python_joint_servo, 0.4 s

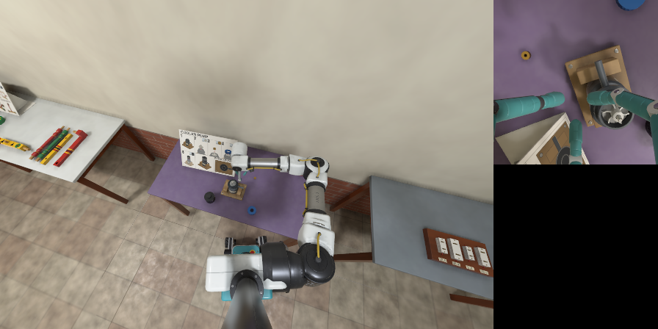R joints 79 22 -96 104 77 -83 -30, 524 17 179, 0 0 -100, -39 92 0, 30, tips 0 -21 199, 18 11 200, -19 11 200. Torso joints 489. Base. Camera 43 -6 1216, 48 -1 -88, -3 -100 0
arm.servo_j([1.371, 0.390, -1.668, 1.815, 1.343, -1.450, -0.521])
arm.gripper.move(0.030)
arm.move_thumb(0.000, -0.021, 0.199)
arm.move_index(0.018, 0.011, 0.200)
arm.move_middle(-0.019, 0.011, 0.200)
torso.move(0.489)
base.move(0.000, 0.000, 0.000)

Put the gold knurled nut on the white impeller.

arm.servo_j([1.328, 0.491, -1.743, 1.668, 1.319, -1.309, -1.167])
arm.move_thumb(0.000, -0.022, 0.199)
arm.move_index(0.019, 0.011, 0.200)
